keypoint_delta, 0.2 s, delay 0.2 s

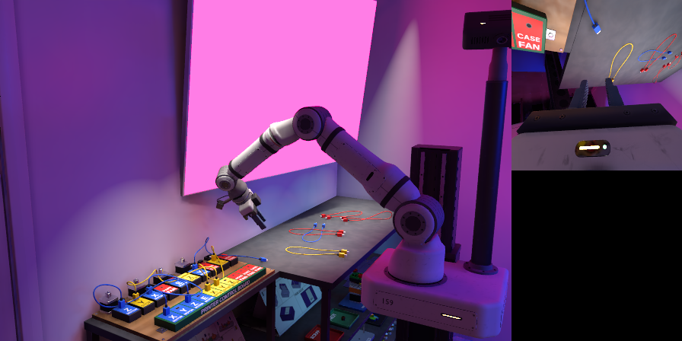R 23 479 1620, 54 79 30, -3 -33 94, 31. Base. Camera 654, 0 18 98, 100 0 0

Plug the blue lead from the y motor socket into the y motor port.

R485550524522483507496499507 B500500500
